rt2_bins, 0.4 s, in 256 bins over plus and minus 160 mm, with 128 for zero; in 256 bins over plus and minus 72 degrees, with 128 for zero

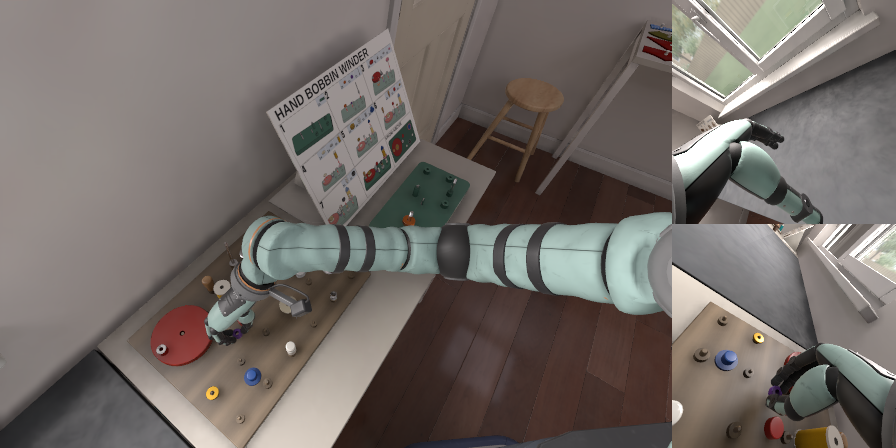R 537 -345 47, 1 0 -100, 91 42 1, 10, tips 13 28 104, 20 50 105, 5 50 105. L 538 159 318, 0 0 -100, -100 0 0, 81, tips 13 10 103, 18 -89 104, 3 -90 105. Base. Camera 402 -136 612, -7 -60 -79, -100 8 3

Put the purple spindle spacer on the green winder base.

0 73 75 136 128 128 112 255 128 128 128 128 128 128 128 128 128 128 128 128 128 128 128 0 128 128 128 128 128 128 128 128 128 128 128 128
